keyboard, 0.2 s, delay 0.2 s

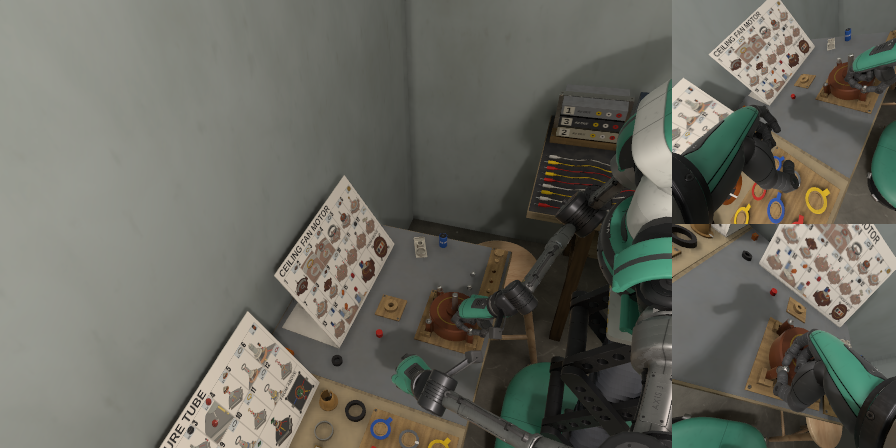R 200 1176 746, 0 100 -1, -84 1 54, 2, tips 18 35 106, 19 59 108, 6 45 63, -10 42 56, -22 42 51. L 54 1047 538, 16 98 9, 52 -1 -85, 31, tips 16 -15 107, 16 -78 108, 6 -44 75, -10 -40 66, -22 -39 59. Base. Camera 1235, -9 70 71, 99 13 0

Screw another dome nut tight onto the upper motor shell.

R> q24 z3
